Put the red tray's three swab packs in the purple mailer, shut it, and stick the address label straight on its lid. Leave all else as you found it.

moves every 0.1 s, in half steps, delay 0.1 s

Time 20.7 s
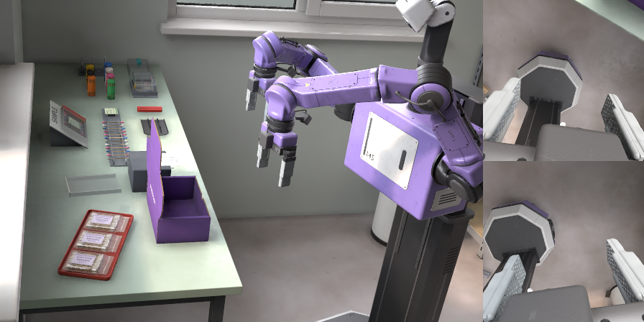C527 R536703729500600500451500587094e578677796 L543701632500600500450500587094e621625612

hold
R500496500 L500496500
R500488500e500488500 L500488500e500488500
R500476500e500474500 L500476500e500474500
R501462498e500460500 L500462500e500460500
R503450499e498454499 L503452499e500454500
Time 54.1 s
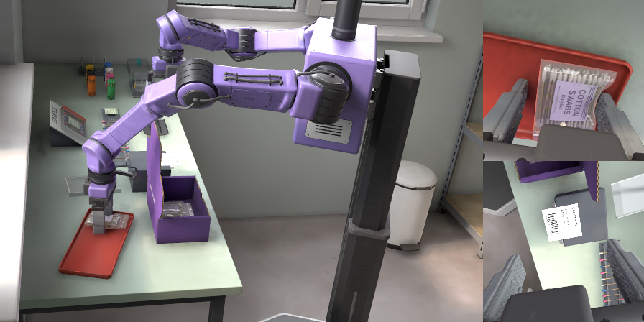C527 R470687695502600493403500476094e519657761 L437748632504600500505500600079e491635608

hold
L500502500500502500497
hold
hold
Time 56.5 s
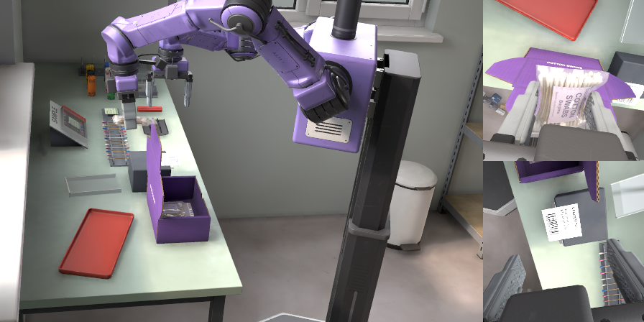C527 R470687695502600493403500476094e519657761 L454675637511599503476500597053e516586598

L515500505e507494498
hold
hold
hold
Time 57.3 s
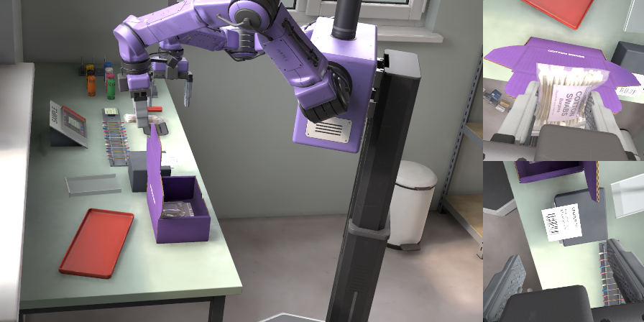C527 R469687695502600493403500476094e519657761 L459675639511599503476500597053e519583598

L593500531497500509500e558460497
L606506536498500512500e563460501
L604518535498500512500e560462511
L582548525499500510500e532476524
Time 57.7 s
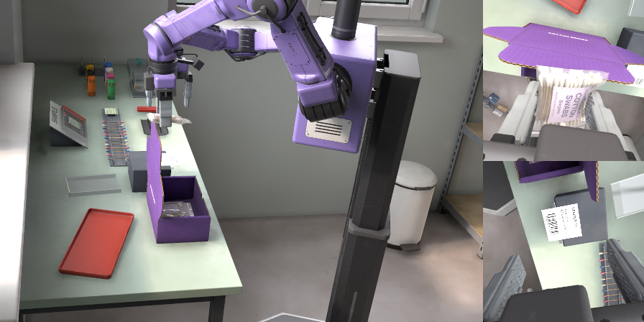C527 R470687695502600493403500476094e519657761 L476676645504600501476500597053e530576599

L554582515497500508500e495494538
L521606505e458514547
L500616500499500502500e437528552
L489620496499500502500e427540555
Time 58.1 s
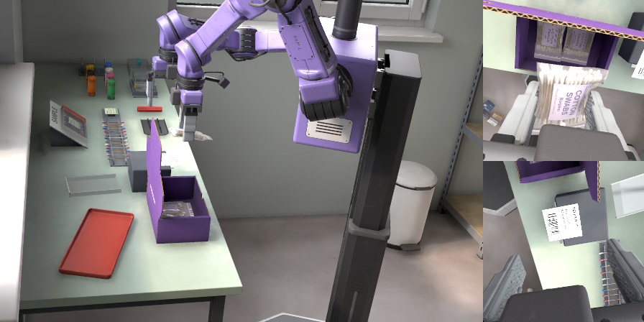C527 R470687695502600493403500476094e519657761 L485691647499600499476500597053e525577607

L487620493501500504500e426548559
L489620494
L487618493
L487618493499500502500
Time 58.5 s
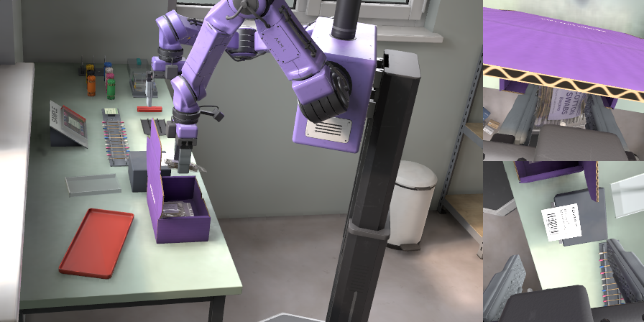C527 R469687695501600494403500476094e519657761 L483714646498600499476500597053e511587619

L485618495
L486610497
L489598496501500503522
L492574497
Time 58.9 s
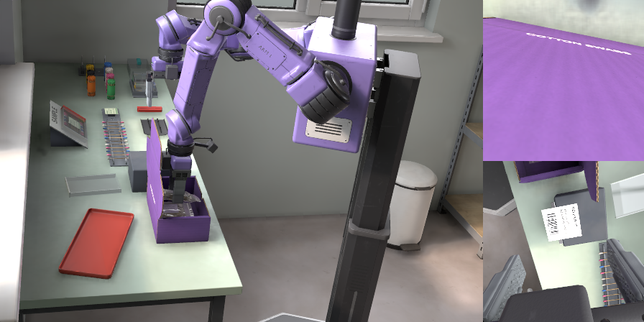C527 R469687695502600493403500476094e519657761 L481735646498600499476500597053e501602629

L496552499
L498526499
hold
hold
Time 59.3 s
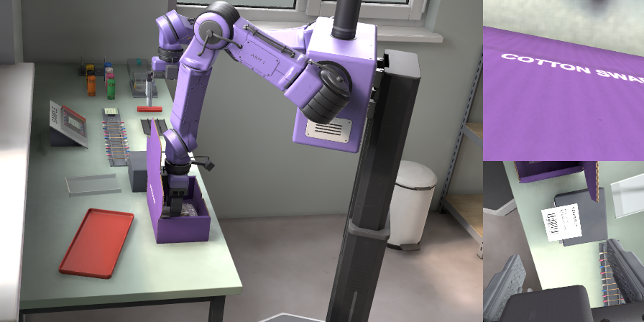C527 R469687695502600493403500476094e519657761 L481744645497600500476500597068e499608633

R500500500500500500460
R500500500500500500460
R500500500500500500460 L500500500
hold
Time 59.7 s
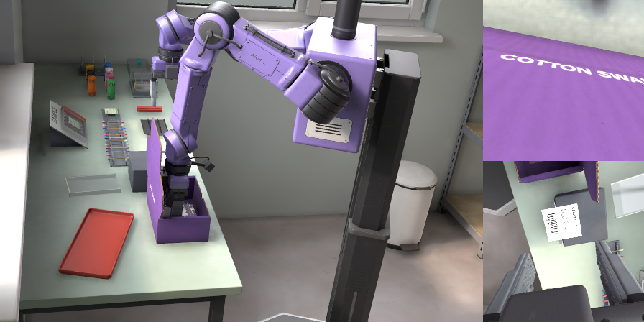C527 R469687695502600493403500476053e519657761 L481744645497600500476500597075e499608633

hold
hold
L500496500
L502482501
L506462502
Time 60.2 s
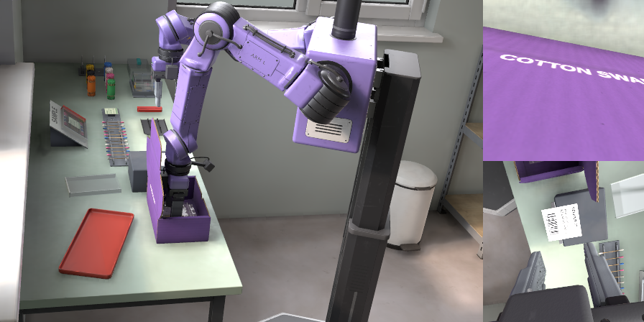C527 R469687695502600493403500476046e519657761 L481744645497600500476500597075e499607632

L509434503
L512416502e534430463
L510420501e536436460
L508438501e528454468
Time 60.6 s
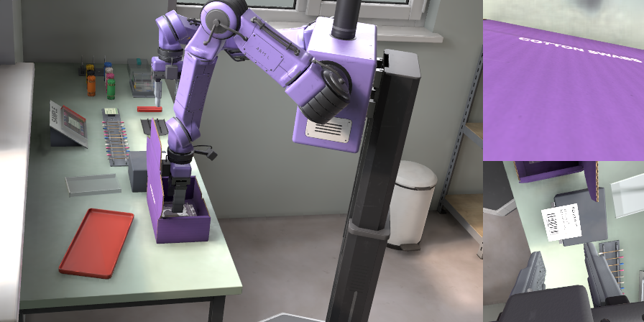C527 R469687695502600493403500476046e519657761 L482731646496600500476500597075e505596627

L504466501e517474481
Le505490491
L500498500
hold
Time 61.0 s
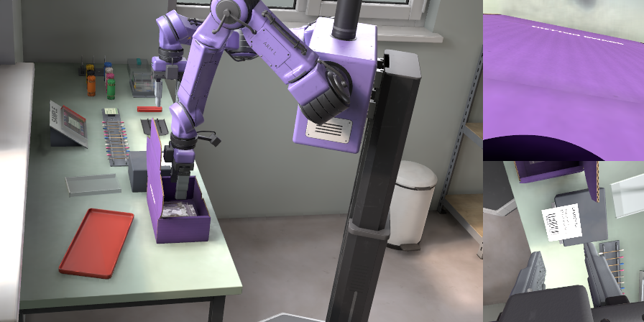C527 R469687695502600493403500476046e519657761 L483725646497600500476500597075e507592625

hold
hold
hold
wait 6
B497500507
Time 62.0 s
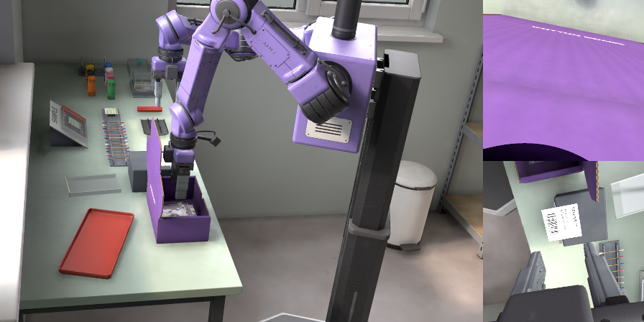C527 R469687695502600493403500476046e519657761 L483725646497600500476500597075e507592625

B490500521
R503498497 B482499539
B475499553
L508498494 B471498562
